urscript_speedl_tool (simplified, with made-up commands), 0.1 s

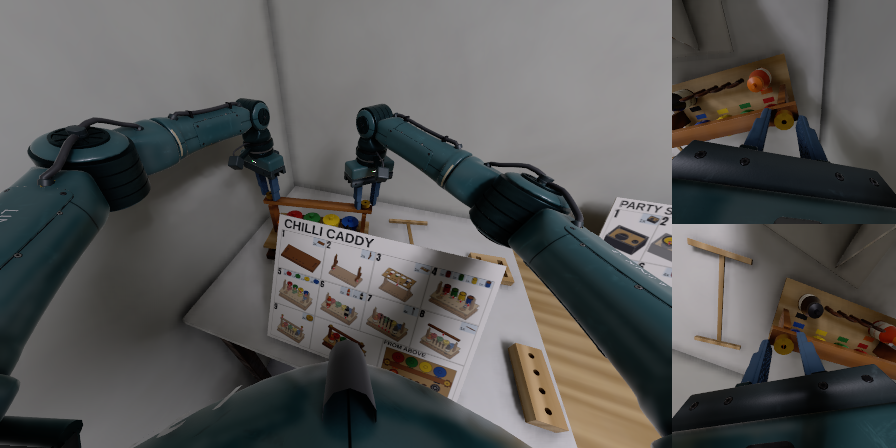R 79 365 488, 0 100 0, -92 0 -39, 36. L -186 364 530, 0 100 0, -80 0 59, 36. Base. Camera 565, 0 67 74, 100 0 0

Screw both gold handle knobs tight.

right: speedl(in_tool([0.000, 0.000, 0.000, 0.00, 0.00, -2.08]), a=5)
right: rq_move(171)
left: speedl(in_tool([0.000, 0.000, 0.000, -0.01, 0.00, -2.07]), a=5)
left: rq_move(171)
set_base([0.000, 0.000, 0.00])
